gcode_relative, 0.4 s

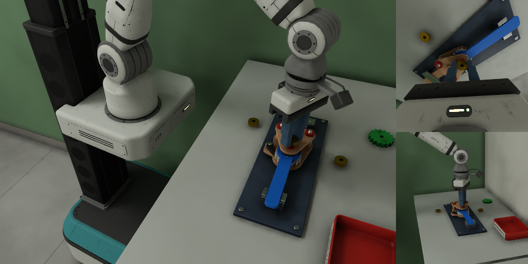R 536 -71 87, 1 0 -100, -45 -89 0, 25. Base. Camera 629 -633 562, -37 66 -65, 88 48 -1

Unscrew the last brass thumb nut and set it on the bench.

G91 G1 X0.6 Y-0.8 Z0.1 A0.1 B0.0 C51.0 S0.0
